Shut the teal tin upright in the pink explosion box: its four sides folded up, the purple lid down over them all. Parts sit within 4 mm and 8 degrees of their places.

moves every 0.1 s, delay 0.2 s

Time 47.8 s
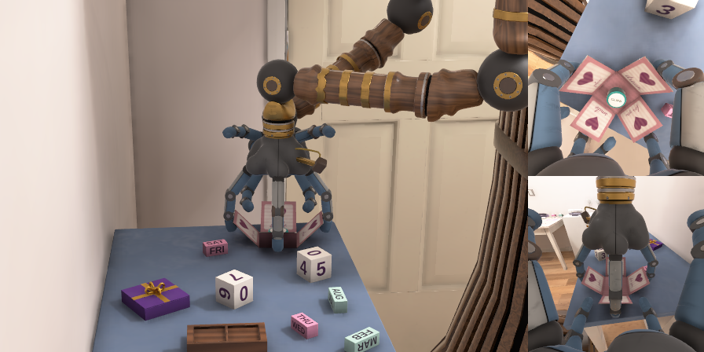C518 R510634663497521402430569517196t500358658i640500661m500584679r416500679e592563770 L510650645500600500497500400166t500595681i590500681m500409681r410500680e607571610

L501497499t500496499i495500499m500505499r505500499
L500497499t500496499i495500499m500505499r505500499
Lt500496499i495500499m500505499r505500499
L501498500t500494500i494500500m500506500r506500500
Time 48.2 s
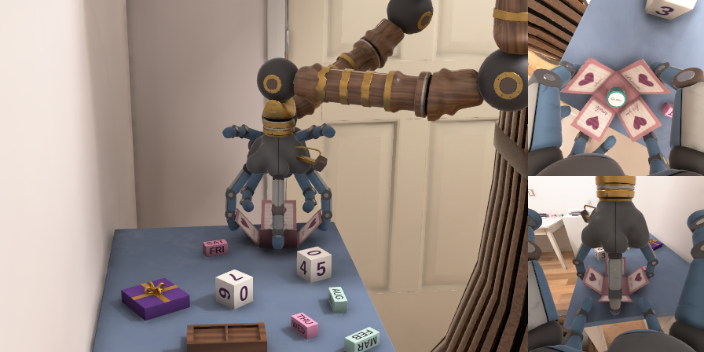C518 R510634663497521402430569517196t500358658i640500661m500584679r416500679e592563770 L510649645500600500497500400156t500590680i585500680m500414680r415500680e607571610

L501497500t500494500i494500500m500506500r506500500
Lt500494500i493500500m500507500r507500500
L501498499t500494500i494500500m500506500r506500500
L501498499t500494499i494500499m500506499r506500499
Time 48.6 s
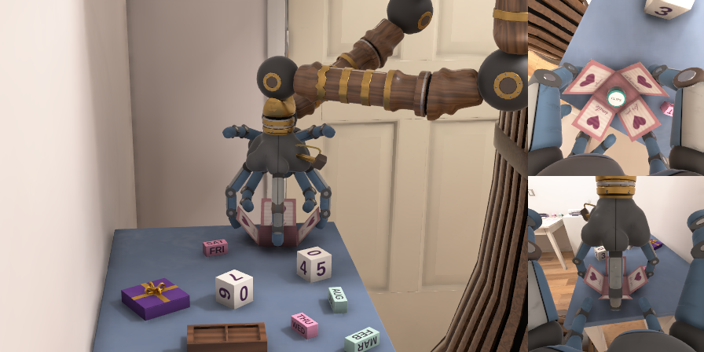C518 R510634663497521402430569517196t500359658i640500661m500584679r416500679e592563770 L509648645500600500497500400144t500584680i580500680m500420680r420500679e607571610

L501498499t500494499i494500499m500506499r506500499
Lt500494499i493500499m500506499r507500499
Lt500494500i493500500m500507500r507500500
Lt500493500i492500500m500508500r508500500
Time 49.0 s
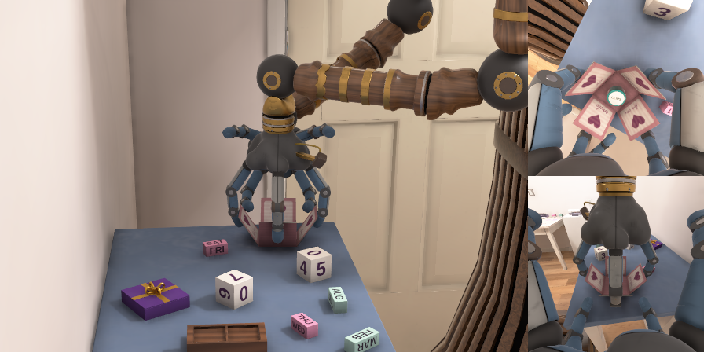C518 R510634663497521402430569517196t500358658i640500661m500584679r416500679e592563770 L509648645500600500497500400130t500577679i573500679m500427679r427500679e607571610

Lt500493500i492500500m500508500r508500500
Lt500493499i492500499m500508499r508500499
Lt500494499i492500499m500508499r508500499
Lt500494500i492500499m500507499r508500499
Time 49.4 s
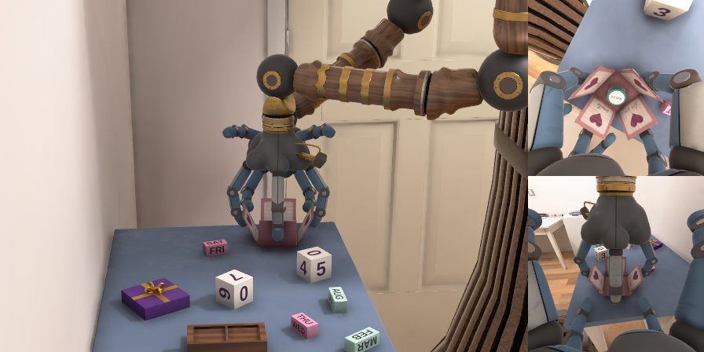C518 R510634663497521402430569517196t500358658i640500661m500584679r416500679e592563770 L509648645500600500497500400115t500569679i566500679m500434679r434500679e607571610

Li496500500m500504500r504500500
L501499500
L501498500m500500501
hold
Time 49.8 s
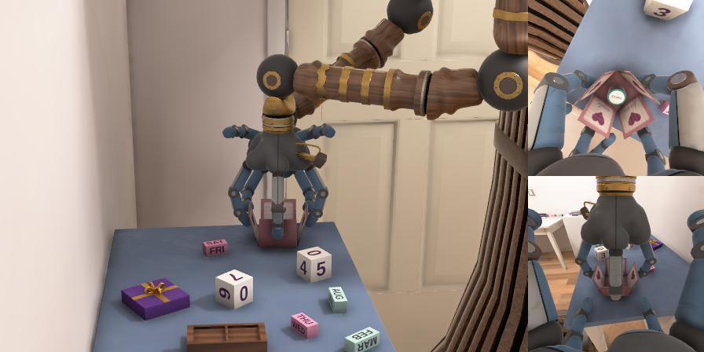C518 R510634663497521402430569517196t500358658i640500661m500584679r416500679e592563770 L509648645500600500497500400101t500562678i559500678m500441678r441500678e607571610

L501499499t500501500i500500501m500499500r500500501
hold
hold
Li500500499m500499500
